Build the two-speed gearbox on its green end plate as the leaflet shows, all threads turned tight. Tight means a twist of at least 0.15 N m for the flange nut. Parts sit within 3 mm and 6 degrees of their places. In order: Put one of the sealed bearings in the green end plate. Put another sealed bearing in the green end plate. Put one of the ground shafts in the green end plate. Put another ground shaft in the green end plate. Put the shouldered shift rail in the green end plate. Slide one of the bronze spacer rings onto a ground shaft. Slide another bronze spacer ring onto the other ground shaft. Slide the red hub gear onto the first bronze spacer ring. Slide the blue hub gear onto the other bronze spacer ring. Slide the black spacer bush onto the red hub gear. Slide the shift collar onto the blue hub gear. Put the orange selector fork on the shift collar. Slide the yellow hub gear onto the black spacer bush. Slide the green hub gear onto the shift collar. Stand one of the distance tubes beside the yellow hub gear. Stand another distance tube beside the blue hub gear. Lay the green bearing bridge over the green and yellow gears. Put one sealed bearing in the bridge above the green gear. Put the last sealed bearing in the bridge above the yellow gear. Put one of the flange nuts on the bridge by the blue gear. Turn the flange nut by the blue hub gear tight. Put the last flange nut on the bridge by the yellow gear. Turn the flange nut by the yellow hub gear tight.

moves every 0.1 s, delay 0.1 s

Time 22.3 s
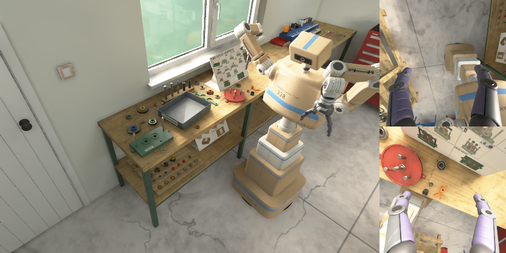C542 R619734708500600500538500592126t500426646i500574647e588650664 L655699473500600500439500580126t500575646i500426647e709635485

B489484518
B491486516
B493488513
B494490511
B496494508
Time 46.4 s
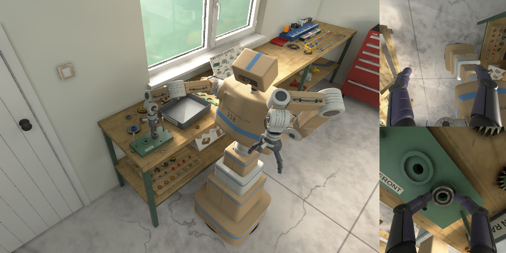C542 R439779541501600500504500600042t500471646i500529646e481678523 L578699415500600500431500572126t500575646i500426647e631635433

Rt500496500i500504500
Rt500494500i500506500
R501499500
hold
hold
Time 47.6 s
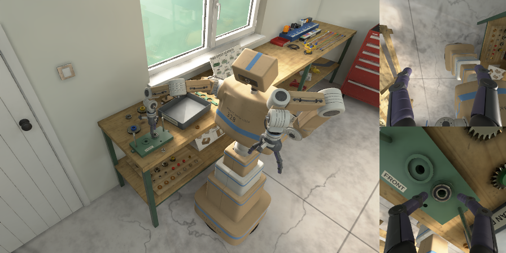C542 R438774542499600501504499600060t500461646i500538647e482675524 L578699415500600500431500572126t500575646i500426647e631635433

R477498526500500509500
R473500530501500511500
R472501532501500512500
R472501532500500512500
R471502532500500512500e485507520
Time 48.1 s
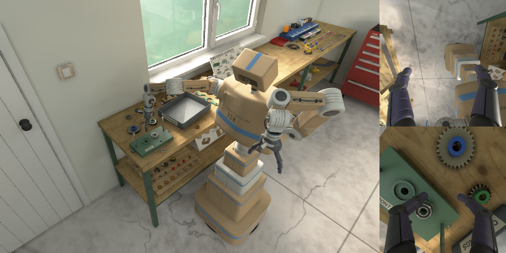C542 R425773556483598501504499600061t500461646i500538647e477677529 L578699415500600500431500572126t500575646i500426647e631635433

R472502532501499512500
R472501532501500512500
R472501531501500512500
R472501532500500512500
R472501531500500512500
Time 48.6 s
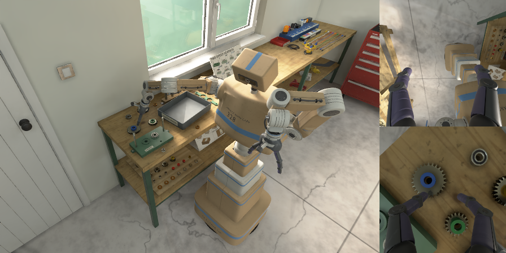C542 R408775574462593502504499600061t500461646i500538647e469682540 L578699415500600500431500572126t500575646i500426647e631635432

R472501531501500512500
R472502531501500512500e490514527
R474501529500500511500
R478500525500500510500
R482500520500500508500
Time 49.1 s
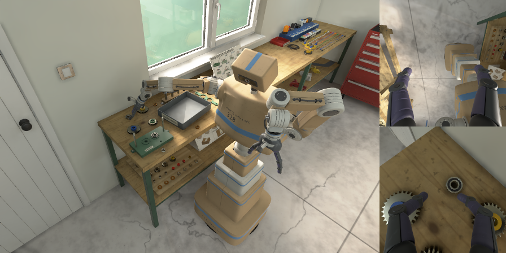C542 R391776591444583503504500600061t500461646i500538647e464690555 L578699415500600500431500572126t500575646i500426647e630635433

R488500514501500506500
R493499508501500504500
R497498504500500503500
R499498502
hold
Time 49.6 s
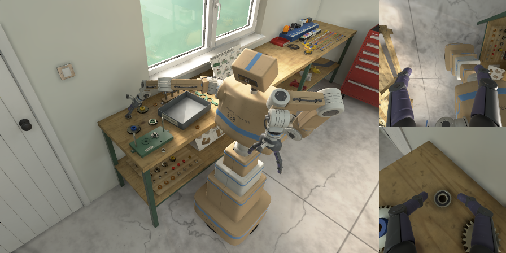C542 R384777598436577503504499600061t500461646i500538647e462694561 L578699415500600500431500572126t500575646i500426647e631635433

R501498500
hold
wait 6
R502507499
R502515499
R502518500500500501500
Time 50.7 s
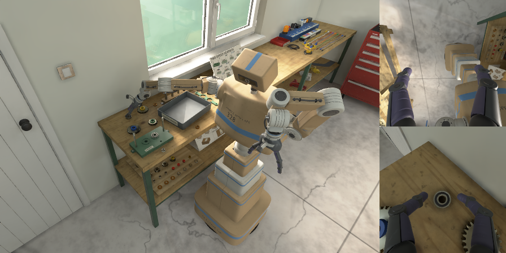C542 R384778598436577503504500600061t500461646i500538647e462695562 L578699415500600500431500572126t500575646i500426647e630635433

R502516500
R502510500
R502505500
hold
hold
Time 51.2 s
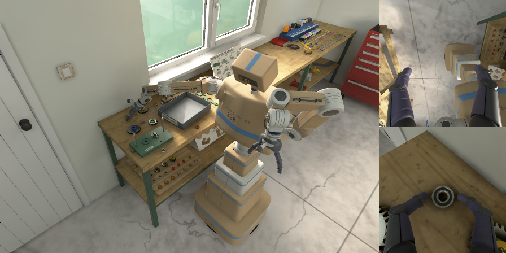C542 R384786598436576503504500600061t500461646i500538647e462701563 L578699415500600500431500572126t500575646i500426647e631635433

hold
R501498501t500512500i500488500
R500498501
Rt500512500i500488500
Rt500502499i500496499
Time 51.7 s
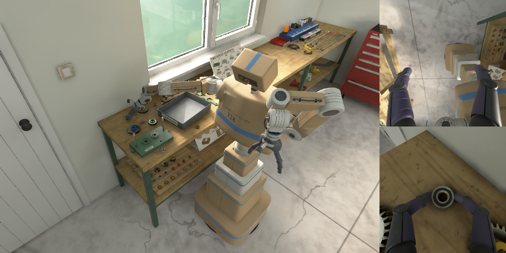C542 R384786598436576503504500600043t500470646i500530647e462702563 L578699415500600500431500572126t500575646i500426647e630635433

Rt500506498i500489497
Rt500511496i500481494
Rt500514496i500480493
Rt500515496i500479494
R502496500
R503489498
R504483495500499500500e500485495
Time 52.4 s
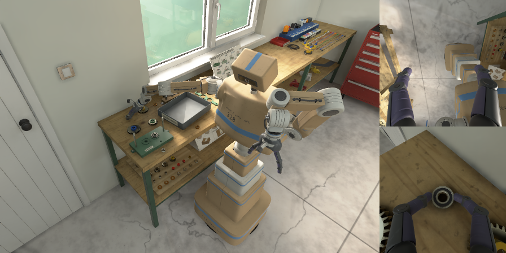C542 R384786598436576503504500600040t500471645i500528646e462702563 L578699415500600500431500572126t500575646i500426647e631635433

R509482486500497500500
R514484478499495500500
R519486469500493500500
R523486462500492500500
R525487459500491500500
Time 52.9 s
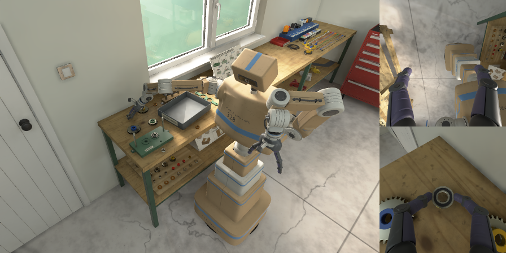C542 R389779589436576498497500600040t500472645i500529646e463693554 L578699415500600500431500572126t500575646i500426647e630635433

R525488459500491500500e510485472
R525491459500491500500
R525494458499491499500
R525495458499490499500
R525495458500490500500
